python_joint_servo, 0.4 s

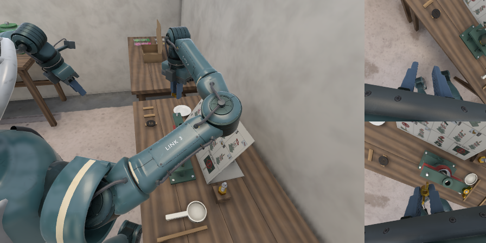R joints 121 47 -102 83 -71 103 64, 492 -288 365, 1 0 -100, -47 -88 0, 16. L joints 111 32 -76 112 -80 95 57, 404 63 377, 31 -15 -94, -44 -90 0, 30. Torso joints 326. Base. Camera -79 -402 749, 74 11 -67, 19 -98 5
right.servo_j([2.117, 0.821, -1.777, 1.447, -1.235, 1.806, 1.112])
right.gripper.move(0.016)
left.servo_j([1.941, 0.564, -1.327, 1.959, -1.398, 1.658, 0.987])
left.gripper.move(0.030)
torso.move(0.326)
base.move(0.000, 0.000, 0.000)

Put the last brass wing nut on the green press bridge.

right.servo_j([2.073, 0.861, -1.800, 1.506, -1.266, 1.740, 1.120])
right.gripper.move(0.000)
